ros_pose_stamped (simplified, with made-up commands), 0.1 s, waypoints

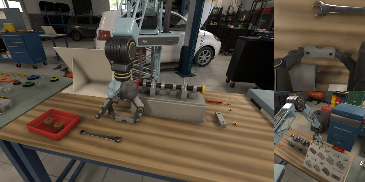R 765 -280 31, 0 0 -100, -40 -92 0, 75, tips 0 -50 176, 30 111 168, 0 48 178, -30 114 166. Base. Camera 1221 -312 394, -87 16 -47, 18 98 0
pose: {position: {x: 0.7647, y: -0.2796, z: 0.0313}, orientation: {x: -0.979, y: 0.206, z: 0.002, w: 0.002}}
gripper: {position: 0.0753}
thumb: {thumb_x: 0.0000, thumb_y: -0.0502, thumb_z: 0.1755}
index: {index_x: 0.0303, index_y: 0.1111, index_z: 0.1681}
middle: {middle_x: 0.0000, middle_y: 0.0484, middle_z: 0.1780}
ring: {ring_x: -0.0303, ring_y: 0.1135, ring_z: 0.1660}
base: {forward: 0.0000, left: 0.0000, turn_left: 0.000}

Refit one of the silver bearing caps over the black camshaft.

pose: {position: {x: 0.7644, y: -0.2791, z: 0.0536}, orientation: {x: -0.979, y: 0.206, z: 0.003, w: 0.007}}
gripper: {position: 0.0612}
thumb: {thumb_x: 0.0000, thumb_y: -0.0263, thumb_z: 0.1712}
index: {index_x: 0.0303, index_y: 0.1089, index_z: 0.1698}
middle: {middle_x: 0.0000, middle_y: 0.0139, middle_z: 0.1705}
ring: {ring_x: -0.0303, ring_y: 0.1005, ring_z: 0.1744}
base: {forward: 0.0006, left: 0.0000, turn_left: 0.000}
